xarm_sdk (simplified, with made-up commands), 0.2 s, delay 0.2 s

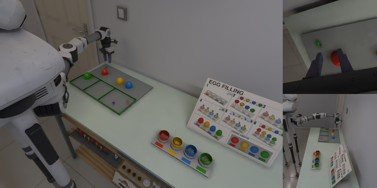R 865 315 94, 0 0 -100, -1 -100 0, 36. Base. Camera 43 -550 761, 64 41 -65, 58 -82 5
arm.set_servo_cartesian([865.1, 314.8, 93.7, 179.9, -0.2, -0.8])
arm.set_gripper_position(281)
base.move(0.0, 0.0, 0.0)

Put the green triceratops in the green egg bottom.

arm.set_servo_cartesian([865.1, 314.6, 93.7, 179.9, -0.2, -0.8])
base.move(6.9, 24.6, 0.0)
